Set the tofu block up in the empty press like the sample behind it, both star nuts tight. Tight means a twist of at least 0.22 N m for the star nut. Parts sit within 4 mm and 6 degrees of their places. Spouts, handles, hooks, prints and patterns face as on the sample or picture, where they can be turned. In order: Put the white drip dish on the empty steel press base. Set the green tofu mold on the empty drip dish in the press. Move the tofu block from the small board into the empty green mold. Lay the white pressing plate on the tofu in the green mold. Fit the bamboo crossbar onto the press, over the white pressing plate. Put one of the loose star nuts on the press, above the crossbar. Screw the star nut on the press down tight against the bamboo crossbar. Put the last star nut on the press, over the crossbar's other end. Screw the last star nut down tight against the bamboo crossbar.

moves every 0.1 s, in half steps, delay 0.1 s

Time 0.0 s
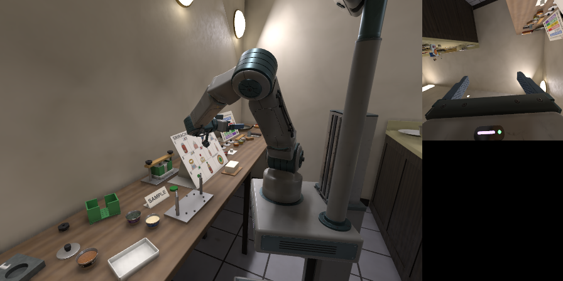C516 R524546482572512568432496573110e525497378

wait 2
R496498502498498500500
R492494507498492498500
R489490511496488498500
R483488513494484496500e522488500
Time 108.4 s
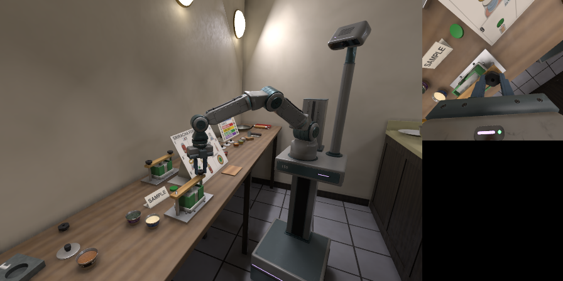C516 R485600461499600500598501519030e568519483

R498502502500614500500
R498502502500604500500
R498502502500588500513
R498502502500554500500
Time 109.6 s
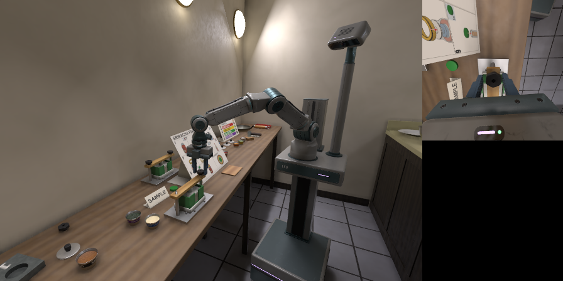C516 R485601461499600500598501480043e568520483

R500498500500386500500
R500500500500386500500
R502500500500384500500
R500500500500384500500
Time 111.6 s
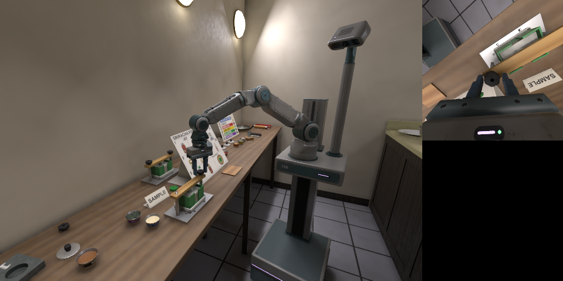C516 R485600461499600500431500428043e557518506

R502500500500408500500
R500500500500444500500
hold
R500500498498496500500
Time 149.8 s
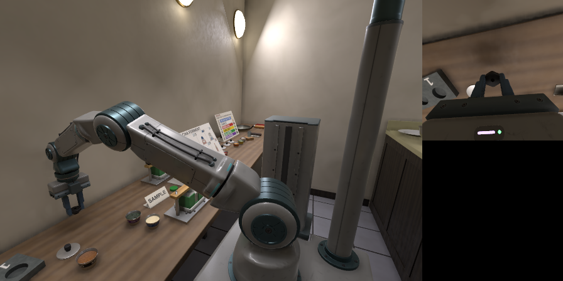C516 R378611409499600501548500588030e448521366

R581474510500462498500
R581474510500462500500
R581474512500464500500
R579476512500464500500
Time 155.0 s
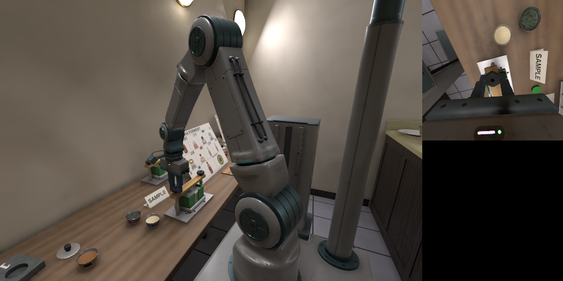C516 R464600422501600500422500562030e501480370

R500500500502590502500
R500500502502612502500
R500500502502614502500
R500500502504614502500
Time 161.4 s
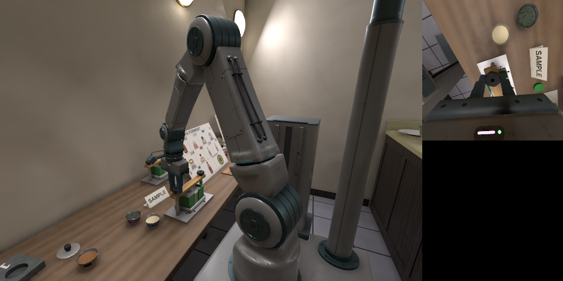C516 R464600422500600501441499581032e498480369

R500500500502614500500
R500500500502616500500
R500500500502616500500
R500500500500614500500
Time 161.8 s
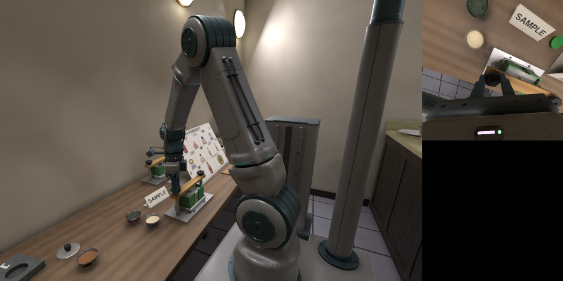C516 R464600422500600501520499598032e495481366

R500500500500614500500
R500500500502616500500
R500500500502616500500
R500500500500614500500
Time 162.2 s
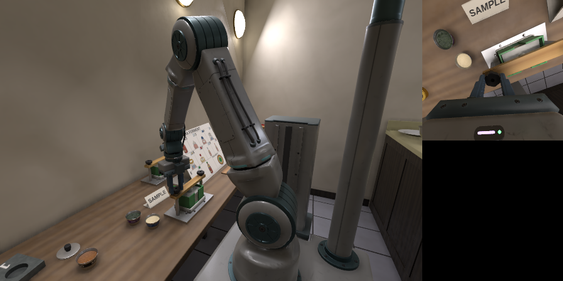C516 R464600422501600501586499551032e491482363

R500500500500614500500
R500500500500614500500
R500500500502616500500
R500500500502616500500
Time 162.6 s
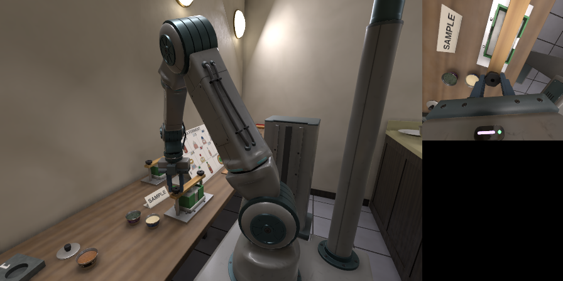C516 R464600422501600500596499472032e485484359

R500500500500614500500
R500500500500614502500
R500500500502614500500
R500500502502616500500
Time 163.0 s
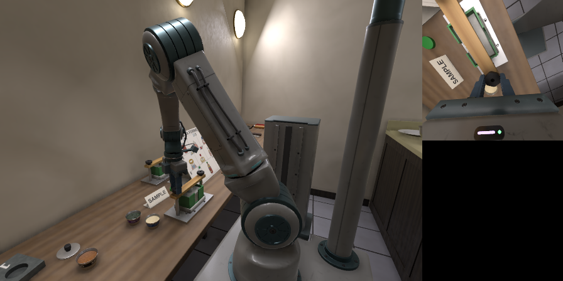C516 R464600422500600500544500410032e477487354

R500500502500614500500
R500500502500606500500
R500500502502592500511
R500500502502556500500
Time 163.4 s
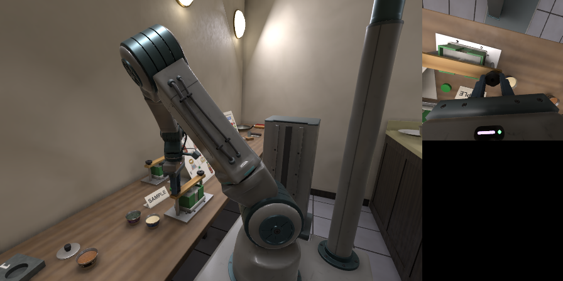C516 R464600422500600500467500406032e469492349

hold
R502502498500502500500
R502502498500494500500
R500500498500462500500
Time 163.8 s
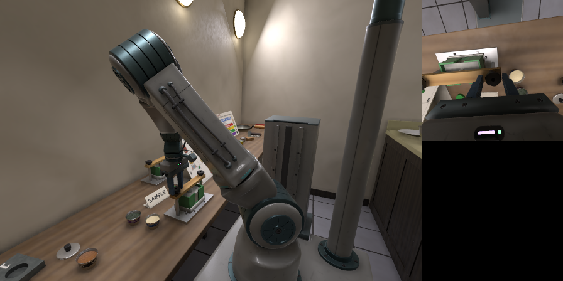C516 R464600422500600501452501412043e468493348

R500500500500428500500
R502498502500402500500
R502500500500390498500
R500500500500386498500
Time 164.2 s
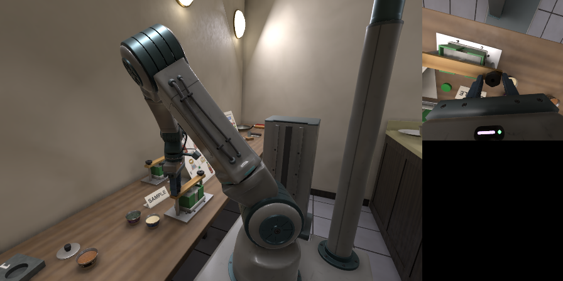C516 R464600422500600501505501400043e475488353

R500500500500386500500
R500498500498386500500
R500498500498386500500
R500500500500384500500
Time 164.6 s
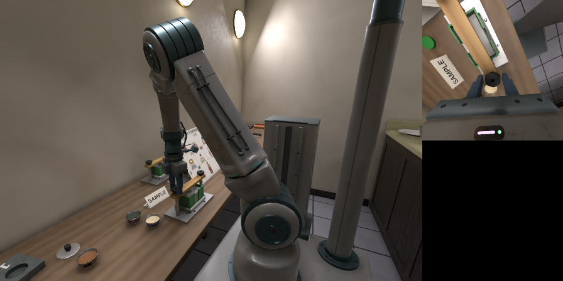C516 R464600422500600500577500436043e483484358

R500500500500384500500
R500500500500386500500
R500500500500386500500
R500500500500386500500
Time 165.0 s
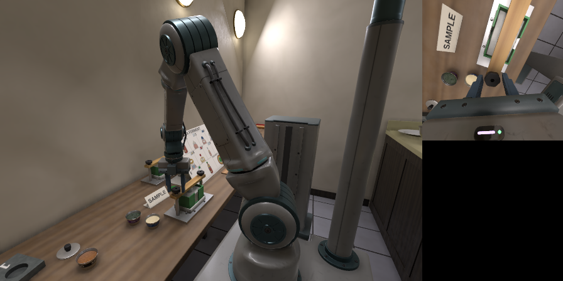C516 R464601422500600501599500513043e489482362

R502498500500386498500
R500498500500386498500
R500500500500386500500
R500500500500386500500
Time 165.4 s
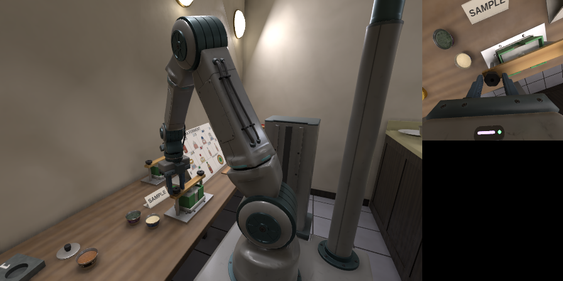C516 R464600422501600501557499582043e494481365

R500500500500384500500
R500500498500384500500
R500500500500386500500
R500500500500386498500
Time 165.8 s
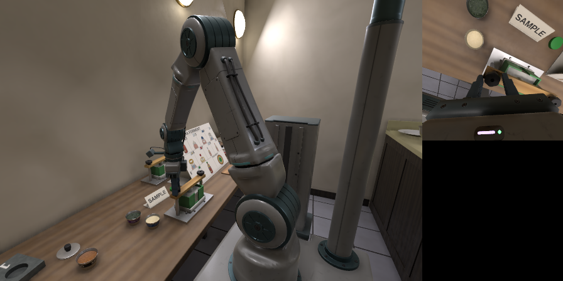C516 R464600422500600501478499597043e498480368

R500500500500386498500
R500500500500386500500
R500500500498386500500
R500500500500394500500
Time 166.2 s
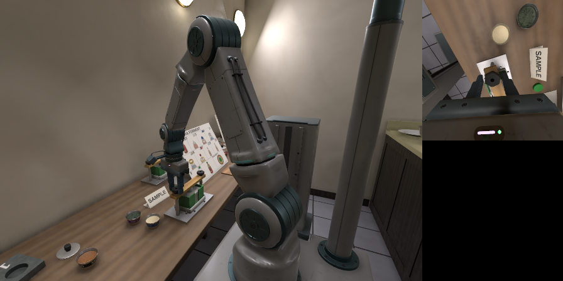C516 R464600422500600501413499550043e501480371

R500500500500408500500
R500500498500444500500
R500500500500478500500
hold
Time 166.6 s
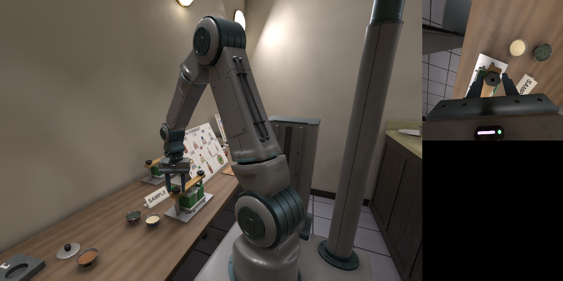C516 R464600422500600501400500498043e503480372

hold
R500498500500502500474
R500498500500508500500
R500500500500538500500e500500500
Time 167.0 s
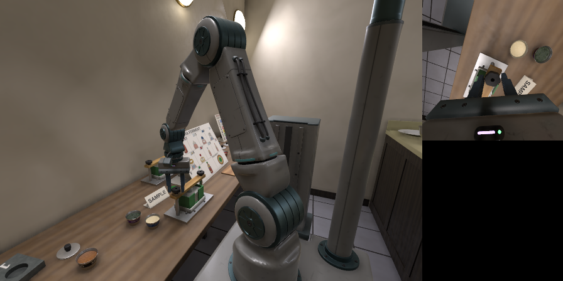C516 R464600422500600501400500498032e503480372

R500500500500572500500
R500500500500598500500
R500500500500610500500
R500500500500614500500
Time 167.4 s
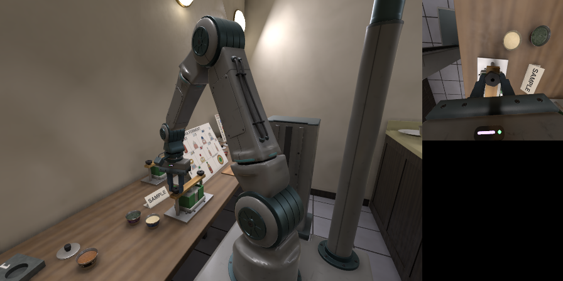C516 R464601422500600501414499550032e501480371

R500500500500614500500
R500500500500616500500
R500500500500616500500
R500500500502616500500
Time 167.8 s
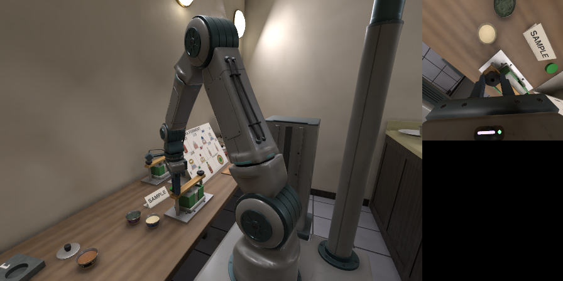C516 R464601422500600501479499598030e497480368

R500500500502614500500
R500500500500614500500
R500500500500614500500
R500500500502616500500
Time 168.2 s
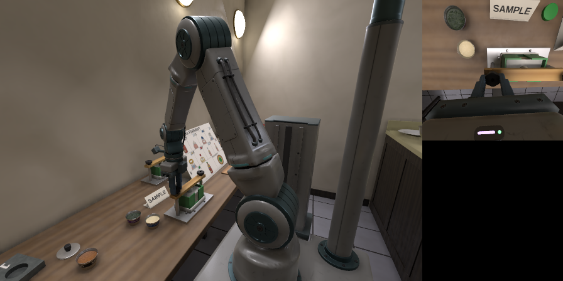C516 R464601422500600501558499582030e493481365

R500500502502616500500
R500500502502614500500
R500500502502614500500e481506485
R500500502502616500500
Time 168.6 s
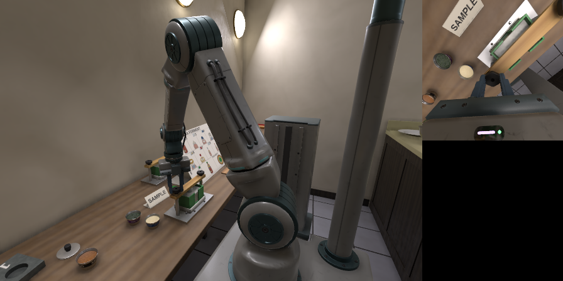C516 R464601422501600500599499513030e488483361

R500500502502616500500
R500500502502614500500
R500500502502614500500
R500500502502614500500
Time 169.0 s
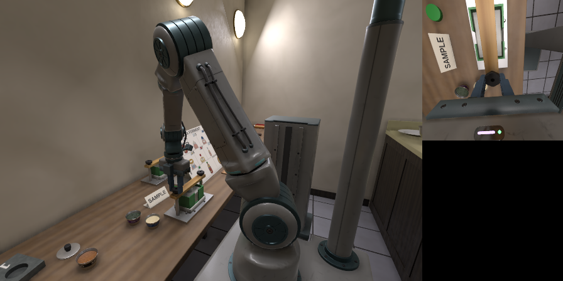C516 R464601422500600500576500435030e482485357

R502500502502616500500
R502500502500616500500
R502500502500614500500
R502500502502606500500
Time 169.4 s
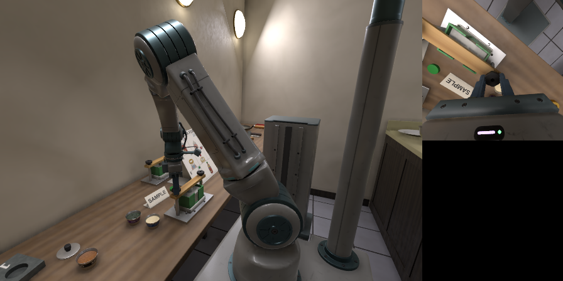C516 R464601422500600500503500400030e474489352

R502500500500592498513
R502500500500556500500
R500502500
hold
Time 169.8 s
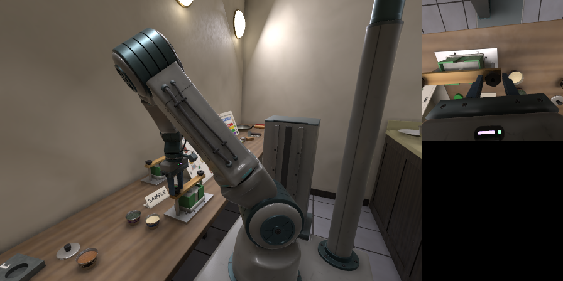C516 R464601422499600500452500412043e469493349

R500500500500494498500
R500500500500464498500
R500500500500428500500
R502500500500402500500
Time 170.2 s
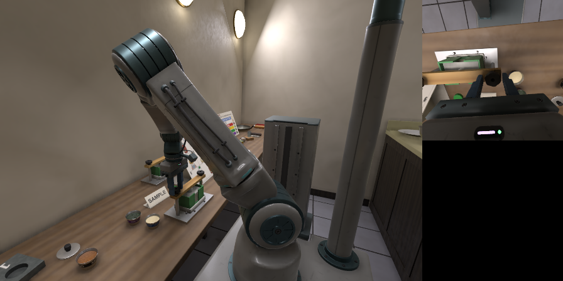C516 R464601422500600500467500406043e471491351

R502500500500390500500
R500500498500386500500
R500498500500384500500
R500498500500384500500
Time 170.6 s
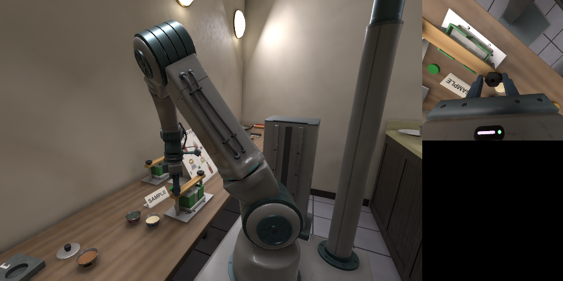C516 R464601422500600501544500410043e480486356

R500500500500386500500
R500500500500386500500
R500500498500386498500
R500498500500386498500
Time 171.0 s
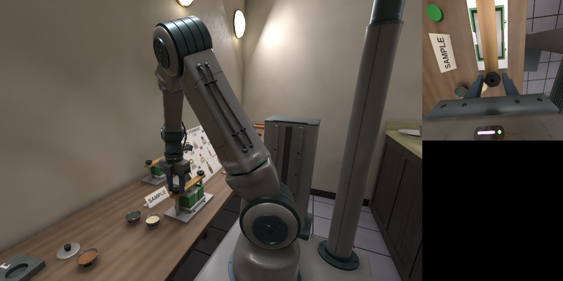C516 R464601422500600501596500472043e487483360

R500500500498386500500
R500500500498386500500
R500500500500386500500
R500498500500384500500
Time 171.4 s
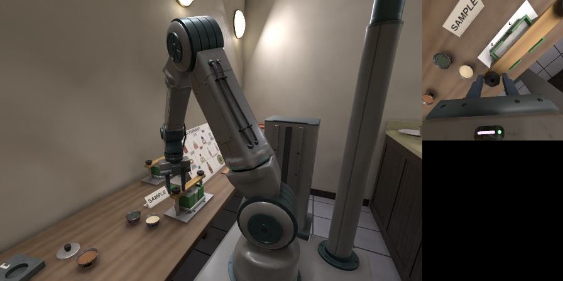C516 R464601422500600501585499552043e492481364

R500500500500384500500
R500500500500386500500
R500500500500386498500
R500500500500386498500
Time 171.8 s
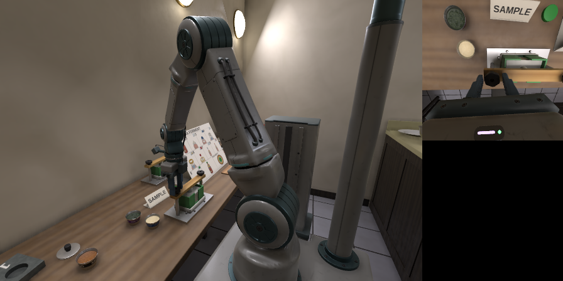C516 R464601422500600501519499598043e496481367

R500500500500386500500
R500500500500386500500
R500500498500384500500
R500500498500384500500
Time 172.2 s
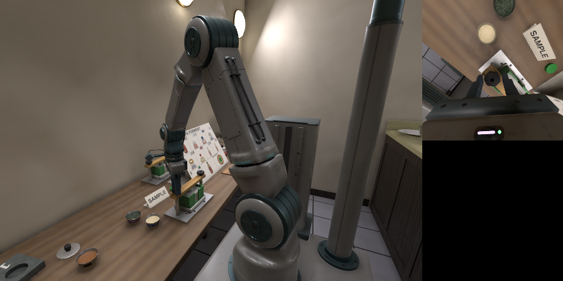C516 R464601422500600501441499580043e500480370

R500500500500388500500
R500500500500394500500
R500500500500408498500
R500498500500444500500
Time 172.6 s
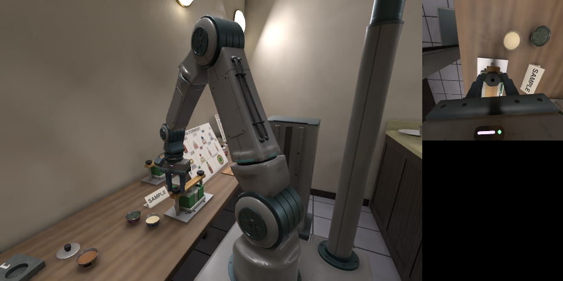C516 R464601422500600501401500515043e503480372

hold
R500500500500498500500
hold
hold
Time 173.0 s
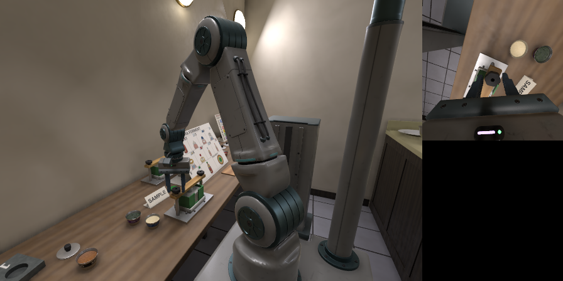C516 R464601422500600501400500498043e503480373

R500500500500500500474
R502500500500506500500
R500500500500536500500
R500500500500572500500
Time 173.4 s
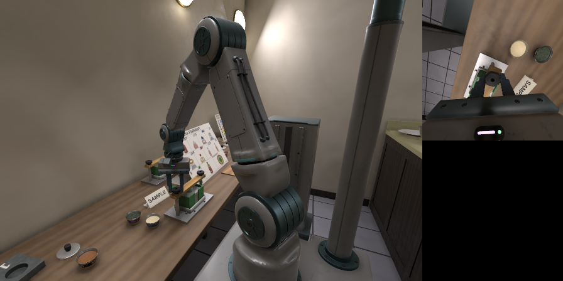C516 R464601422500600501400500502032e503480372

R500500500500598500500
R500500500500610500500e489500493
R500500500500614500500
R500500500500616502500
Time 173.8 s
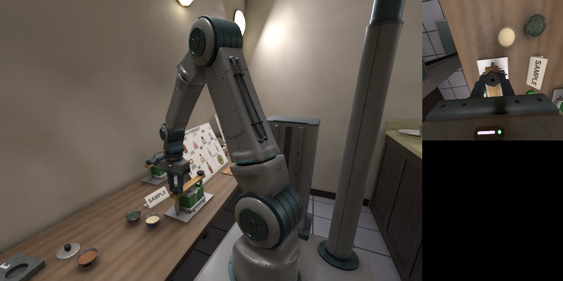C516 R464601422500600501426500567032e500480371

R500500500500616502500
R500500500500614500500
R500500500502614500500
R500500500502616500500
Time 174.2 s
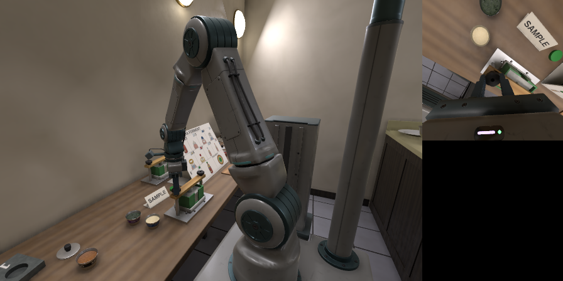C516 R464601422500600501499499600030e496481367

R500500500500616500500
R500500502502614500500
R500500502502614500500
R500500502502616500500
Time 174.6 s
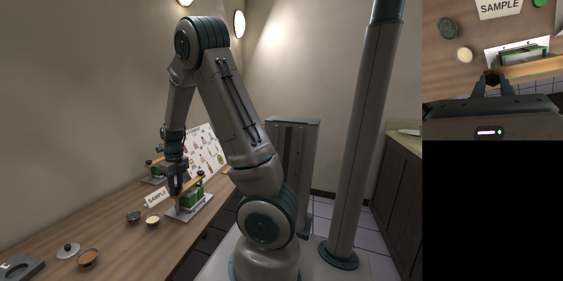C516 R464601422500600500573499568030e492482364

R500500502502616500500
R500500502502614500500
R500500502502614500500
R500500502502614500500
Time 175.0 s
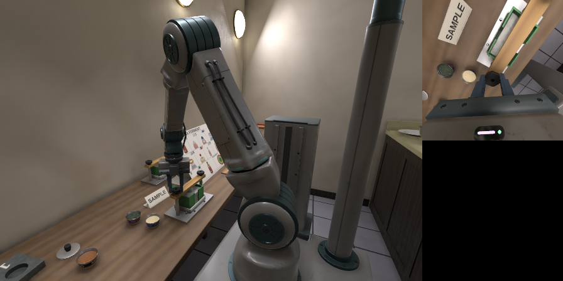C516 R464601422500600500600500492030e486483360

R500500502502616500500
R500500502502616500500
R500500502502614500500
R502500502502614500500e466516478
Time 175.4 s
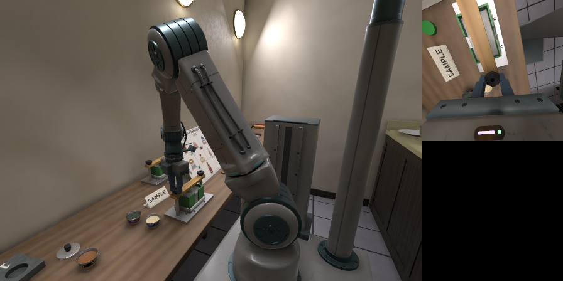C516 R464601422500600500561500421030e479486356

R502500502502614500500
R502500502500614500500
R502500502500606500500
R502500502500592500513
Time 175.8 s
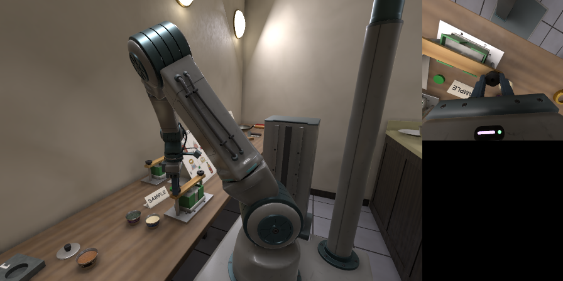C516 R464601422500600500484500401030e472491351

R502500502500556500500
R500502498500522498500
hold
R500500500500494500500
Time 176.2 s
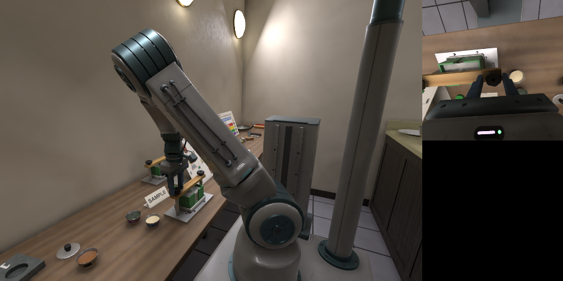C516 R464601422500600500451501413043e468493349

R502500500500462500500
R502500500500426500500
R500500498500402500500
R500500500500390500500
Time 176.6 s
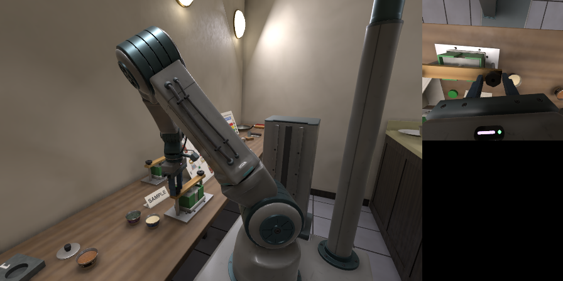C516 R464601422500600501485501401043e473489352

R500500500500386500500
R500500500500386500500
R500498500500386500500
R500498500500384498500
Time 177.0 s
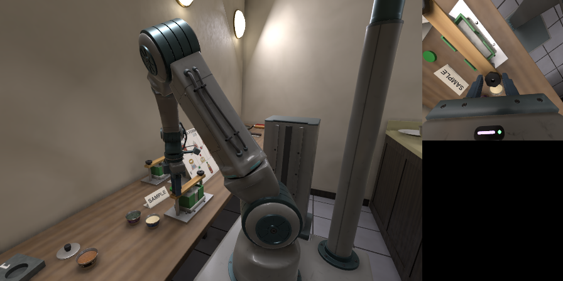C516 R464601422500600501562501421043e482485357

R500500500500384498500
R500500498498386500500
R500500500498386500500
R500500500500386500500
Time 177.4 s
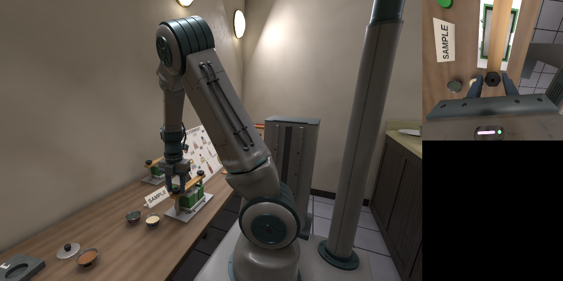C516 R464601422500600501600500493043e488483362

R500500500500386500500
R500500500500386500500
R500498500500386500500
R500498500500386500500
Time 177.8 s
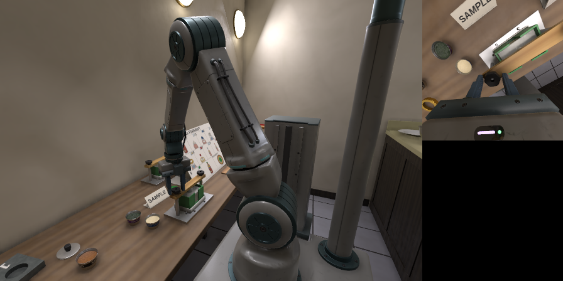C516 R464601422500600501573499569043e493481365

R500500500500384498500
R500500500500384498500
R500500500500386500500
R500500500500386500500
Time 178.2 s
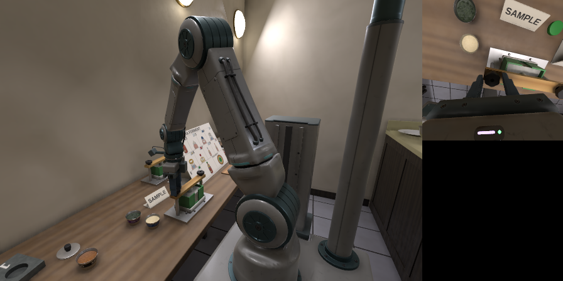C516 R464601422500600501498499600043e497480368

R500500500500386500500
R500500500500386500500
R502500500500386500500
R500500500500386500500
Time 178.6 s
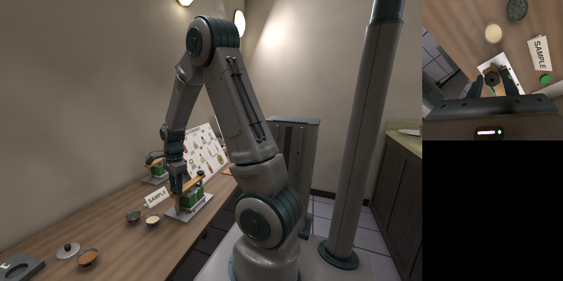C516 R464601422500600501425499567043e501480371

R500500498500394498500
R500500500500408498500
R500500500500444500500
hold
